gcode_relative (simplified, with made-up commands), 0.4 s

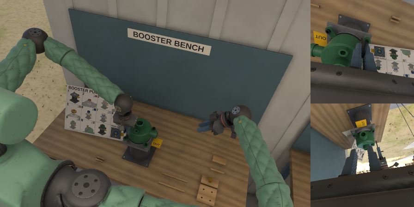R 630 -493 1122, 1 71 -71, -100 1 0, 24. L 554 -134 1018, 4 0 -100, -5 100 0, 6. Base. Camera -151 -510 1997, 68 22 -70, 34 -94 4

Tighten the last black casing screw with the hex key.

T1 G91 G1 X0.2 Y-0.6 Z-0.3
T2 G91 G1 X-10.2 Y-50.4 Z-1.8 A-3.7 B-2.9 C40.8 S0.4
